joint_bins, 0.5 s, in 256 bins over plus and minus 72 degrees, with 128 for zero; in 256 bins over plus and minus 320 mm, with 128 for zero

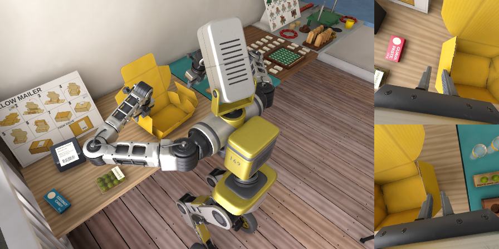R joints 83 50 -69 122 75 -98 66, 433 -179 938, 35 1 -94, 2 -100 -1, 20. L joints 88 47 -75 123 77 -97 74, 424 158 937, 34 0 -94, 2 -100 1, 26. Torso joints 318. Base. Camera -350 577 1773, 51 -47 -72, -69 -73 -1

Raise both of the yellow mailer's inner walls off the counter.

129 143 133 120 140 131 76 46 114 165 131 117 141 165 81 46 128 128 128 128
